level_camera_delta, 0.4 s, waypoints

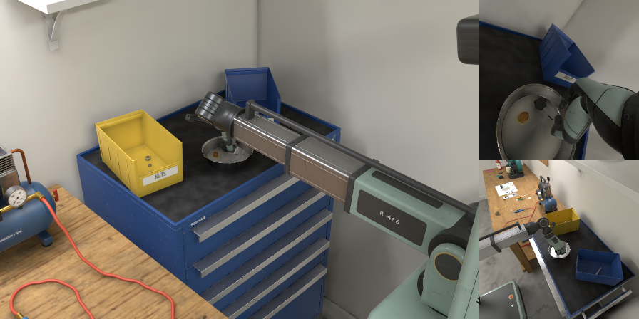R -9 932 1474, 14 99 5, 43 -10 90, 5, tips 18 32 107, 18 61 108, 6 43 74, -10 40 66. Camera 973, 0 55 83, 100 0 0

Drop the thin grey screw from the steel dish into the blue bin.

R498531502500500501500t500500500i500499500m500500500r500500500
